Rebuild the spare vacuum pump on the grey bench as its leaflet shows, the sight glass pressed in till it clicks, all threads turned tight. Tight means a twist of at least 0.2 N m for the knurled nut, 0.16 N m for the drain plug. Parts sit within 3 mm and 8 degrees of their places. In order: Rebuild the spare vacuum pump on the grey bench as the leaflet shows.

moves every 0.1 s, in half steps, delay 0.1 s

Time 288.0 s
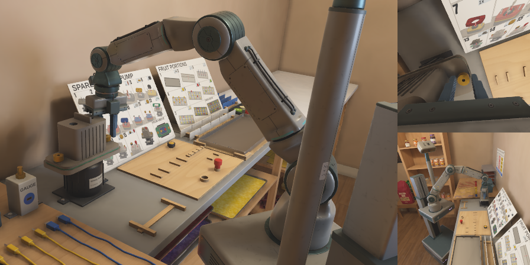C521 R440608500500600500564500577032e513522459

R501498498500386500500
R501498498500386500500
R500500500500386500500e509500518
R500500500500386500500
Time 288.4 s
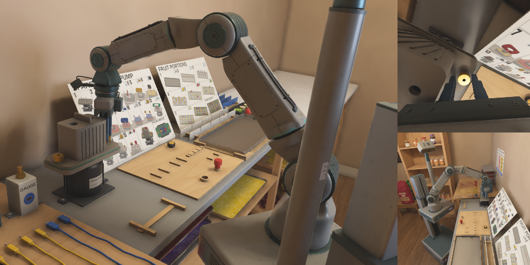C521 R440608500500600499477501597032e516522465

R500500500500386500500
R502500501500386500500
R502500501500386500500
R500500500500386500500
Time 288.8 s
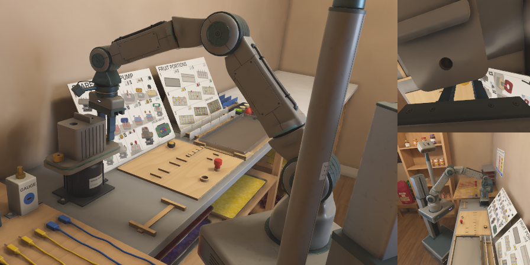C521 R440608500501600499413501549032e518522470

R500500500500386500500
R500500500500386500500
R500500500500386500500
R500500500500386500500
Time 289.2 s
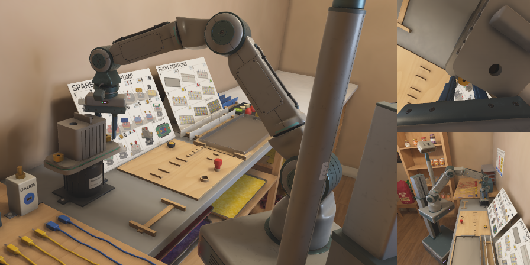C521 R440608500501600499405501470032e520524475

R500500500500392500500
R502500501500430500500
hold
hold
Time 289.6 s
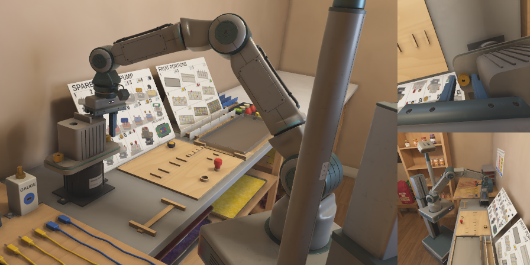C521 R440608500501600500438501421032e521525479

hold
R500498500500500500468
hold
hold
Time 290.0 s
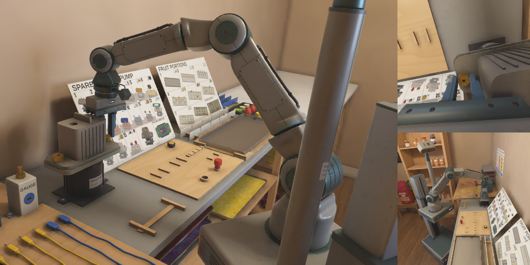C521 R440608500501600500440500420024e522525479

R500500500
R500500500499526502500
R500500500499568502500e493494479
R500500500500600500500
R500500500500612500500
